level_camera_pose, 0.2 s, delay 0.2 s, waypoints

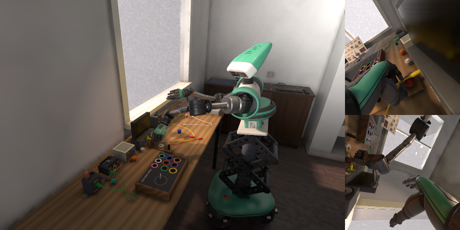R -31 467 1346, -97 14 -20, 14 -35 -93, 96, tips 15 -12 123, 21 106 124, 4 106 125, -13 107 122, -28 104 102. L -123 714 1119, -23 97 -11, 41 20 89, 0, tips 17 -36 107, 18 -59 109, 6 -43 74, -10 -40 66, -21 -39 60. Base. Camera 746, 0 41 91, 100 0 0
R492617587403514480514465407096t500500500i500500500m500500500r500500500l500500500 L469678530477597489541520589000t500500500i500500500m500500500r500500500l500500500 B500500500

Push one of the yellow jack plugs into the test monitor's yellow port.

R492617586403514480514464408096 L471676529478597490541519589009t500507500i499494500r500500499
